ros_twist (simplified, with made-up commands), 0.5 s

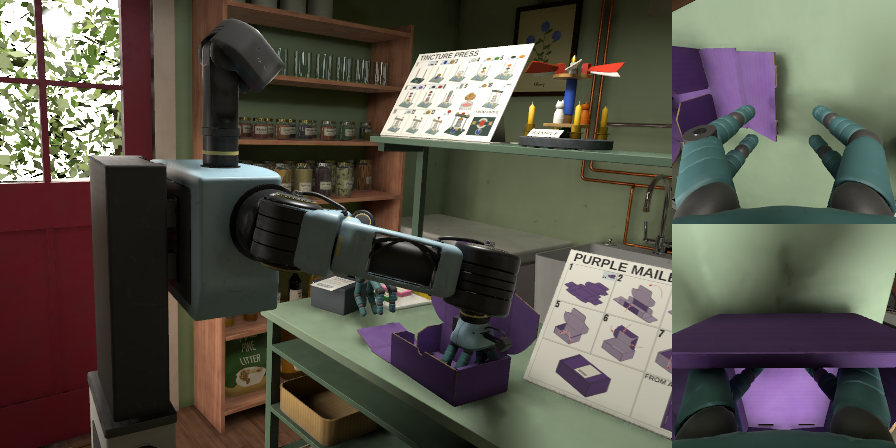R 501 -189 17, 0 0 -100, -100 1 0, 43, tips 19 -30 131, 19 29 131, -19 31 131, -19 -31 131. L 513 152 58, 0 -37 -93, 0 93 -37, 59, tips 19 37 131, 19 -38 131, -19 -38 131, -19 37 131. Base. Camera -263 -915 518, 51 84 -18, 86 -51 4

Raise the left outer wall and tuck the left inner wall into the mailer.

right_twist: {linear: {x: 0.000, y: 0.000, z: 0.000}, angular: {x: 0.00, y: 0.00, z: 0.00}}
right_gripper: {position: 0.041}
right_thumb: {thumb_x: 0.000, thumb_y: 0.000, thumb_z: 0.000}
right_index: {index_x: 0.000, index_y: 0.003, index_z: 0.002}
right_middle: {middle_x: 0.000, middle_y: 0.000, middle_z: 0.000}
right_ring: {ring_x: 0.000, ring_y: 0.000, ring_z: 0.000}
left_twist: {linear: {x: 0.036, y: 0.051, z: -0.065}, angular: {x: 0.49, y: -0.02, z: 0.00}}
left_gripper: {position: 0.059}
left_thumb: {thumb_x: 0.000, thumb_y: 0.000, thumb_z: 0.000}
left_index: {index_x: 0.000, index_y: 0.000, index_z: 0.000}
left_middle: {middle_x: 0.000, middle_y: 0.000, middle_z: 0.000}
left_ring: {ring_x: 0.000, ring_y: 0.000, ring_z: 0.000}
cmd_vel: {linear: {x: 0.000, y: 0.000}, angular: {z: 0.000}}
